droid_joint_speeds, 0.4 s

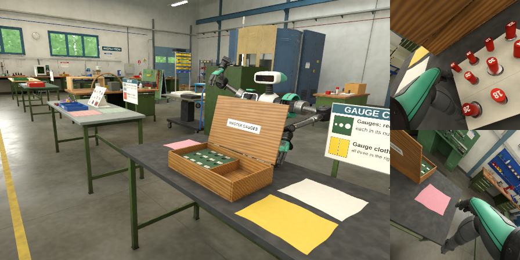R joints 144 52 -88 96 -84 98 -135, 469 -208 442, 0 0 -100, 100 0 0, 96, tips 15 -12 123, 21 106 124, 4 106 125, -13 107 122, -28 104 102. L joints 101 78 -107 95 64 -46 44, 560 447 18, 0 0 -100, -97 -24 0, 96, tips 12 12 123, 20 -106 124, 4 -106 125, -13 -107 122, -28 -104 102. Torso joints 222. Base. Camera 1863 1218 573, -62 -75 -25, -78 63 3

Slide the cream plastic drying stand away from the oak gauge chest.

[0.00, -0.01, 0.00, 0.00, 0.00, 0.00, 0.00, 0.00, 0.000, 0.000, 0.000, 0.000, 0.000, 0.000, 0.000, 0.000, 0.000, 0.000, 0.000, 0.000, 0.000, 0.000, 0.000, 0.00, 0.00, 0.00, 0.00, 0.00, 0.00, 0.00, 0.00, 0.004, 0.001, 0.000, 0.000, 0.000, 0.000, 0.000, 0.000, 0.000, 0.000, 0.000, 0.000, 0.000, 0.000, 0.000, 0.000, 0.000, 0.000, -0.002]
